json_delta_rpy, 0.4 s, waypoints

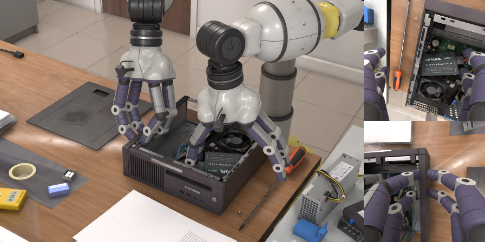R 1000 117 80, 30 22 -93, 10 -98 -19, 9, tips 29 -19 234, 29 16 232, -29 19 232, -29 -7 232. L 935 370 65, -8 17 -98, 32 -93 -19, 202, tips 29 115 235, 29 -115 234, -29 -116 235, -29 116 235. Camera 1924 924 930, -67 -50 -55, -61 79 2

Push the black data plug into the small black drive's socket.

{"right": {"position": {"x": 1.2, "y": 0.4, "z": 0.1}, "rotation": {"roll": 1.0, "pitch": -0.3, "yaw": -0.2}, "grip": 0.00, "thumb": {"thumb_x": 0.1, "thumb_y": 30.8, "thumb_z": -15.8}, "index": {"index_x": 0.5, "index_y": -37.8, "index_z": -20.5}, "middle": {"middle_x": 0.5, "middle_y": -36.6, "middle_z": -18.5}, "ring": {"ring_x": 0.0, "ring_y": 31.9, "ring_z": -17.9}}, "left": {"position": {"x": -2.7, "y": -2.0, "z": -0.9}, "rotation": {"roll": 0.5, "pitch": -0.6, "yaw": -0.7}, "thumb": {"thumb_x": 0.3, "thumb_y": -0.3, "thumb_z": 0.5}, "index": {"index_x": 0.0, "index_y": 0.1, "index_z": 0.1}, "middle": {"middle_x": 0.0, "middle_y": -0.1, "middle_z": 0.3}, "ring": {"ring_x": 0.0, "ring_y": -1.0, "ring_z": 0.1}}}
